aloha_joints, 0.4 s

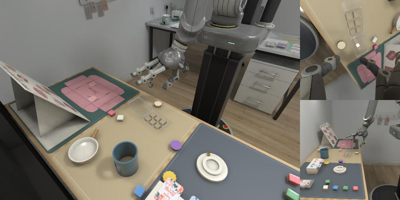R joints 6 25 4 144 -126 21 136, 463 -83 124, 33 -26 -91, 84 -36 40, 57, tips 0 -42 176, 30 125 157, 0 39 178, -30 125 157. Torso joints 833. Base. Camera 954 297 535, -58 -51 -63, -66 75 0
[0.102, 0.434, 0.065, 2.515, -2.195, 0.363, 2.366, 0.38, 0.000, -0.042, 0.176, 0.030, 0.125, 0.157, 0.000, 0.039, 0.178, -0.030, 0.125, 0.157, 0.833, 0.000, 0.000, 0.000]

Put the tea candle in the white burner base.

[0.351, 0.497, 0.271, 2.497, -2.274, 0.390, 2.807, 0.38, 0.000, -0.042, 0.176, 0.030, 0.124, 0.156, 0.000, 0.039, 0.178, -0.030, 0.124, 0.156, 0.833, 0.000, 0.000, 0.000]
